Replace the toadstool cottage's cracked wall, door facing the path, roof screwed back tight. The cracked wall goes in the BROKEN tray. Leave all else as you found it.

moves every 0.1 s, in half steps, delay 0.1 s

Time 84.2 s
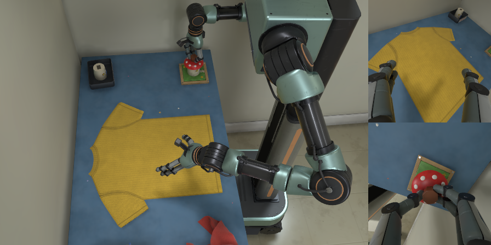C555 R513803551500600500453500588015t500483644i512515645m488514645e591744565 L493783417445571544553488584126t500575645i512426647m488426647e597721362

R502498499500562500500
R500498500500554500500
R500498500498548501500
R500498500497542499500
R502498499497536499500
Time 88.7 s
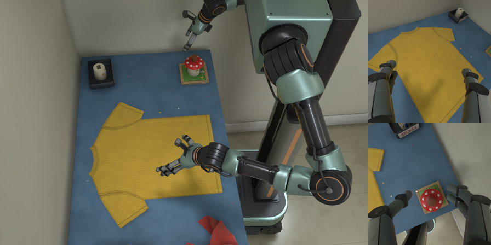C555 R506781553459591509525502597070t500456645i512542646m488543646e603731577 L494783416445571545553488584126t500575645i512426647m488426647e597721362

hold
hold
hold
hold
hold
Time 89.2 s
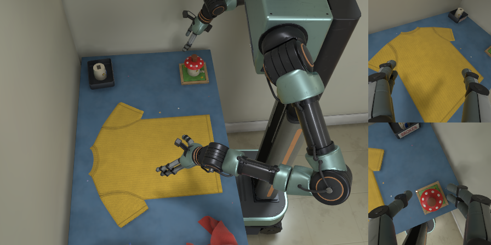C555 R506781553459591509525502597070t500456645i512542646m488543646e603731577 L494783417445571545553488584126t500575645i512426647m488426647e597721362

done
